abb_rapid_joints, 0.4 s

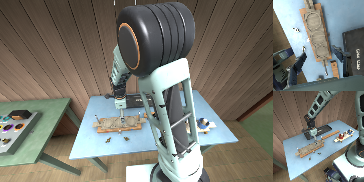R joints -35 22 -9 118 4 41 -68, 398 186 147, -1 -1 -100, 100 2 -1, 103. Torso joints 374. Base. Camera 3 128 718, 74 -6 -67, -8 -100 0
MoveAbsJ [-35.3,21.7,-9.4,118.3,4.4,41.0,-67.6], vmax, fine, tool0;
g_MoveTo 103.2;
Set_torso [374.5];
Set_base [0.0,0.0,0.0];

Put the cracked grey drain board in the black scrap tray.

MoveAbsJ [-37.2,29.1,-7.3,115.0,5.5,36.4,-64.6], vmax, fine, tool0;
Set_base [-0.1,0.1,0.0];
